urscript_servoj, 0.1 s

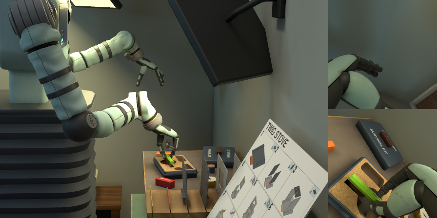R joints 21 10 -52 94 18 -86 77, 394 9 48, 0 0 -100, 99 17 0, 1, tips 13 30 104, 13 49 105, 5 38 53. L joints -7 41 33 101 78 -91 13, 352 557 188, 0 0 -100, -100 -8 0, 81, tips 13 10 103, 18 -89 104, 3 -89 105. Torso joints 357. Camera 286 -1657 568, 6 98 -21, 100 -5 1
servoj([0.3721, 0.1731, -0.9105, 1.6338, 0.3156, -1.5005, 1.3403]) # right
rq_move(251) # right
set_thumb([0.013, 0.030, 0.104]) # right
set_index([0.013, 0.049, 0.105]) # right
set_middle([0.005, 0.038, 0.053]) # right
servoj([-0.1165, 0.7162, 0.5760, 1.7563, 1.3641, -1.5806, 0.2209]) # left
rq_move(0) # left
set_thumb([0.013, 0.010, 0.103]) # left
set_index([0.018, -0.089, 0.104]) # left
set_middle([0.003, -0.089, 0.105]) # left
set_torso([0.357])

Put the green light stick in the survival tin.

servoj([0.3728, 0.1739, -0.9153, 1.6197, 0.3075, -1.4832, 1.3409]) # right
rq_move(255) # right
set_thumb([0.014, 0.042, 0.100]) # right
set_index([0.015, 0.038, 0.100]) # right
set_middle([0.005, 0.038, 0.052]) # right
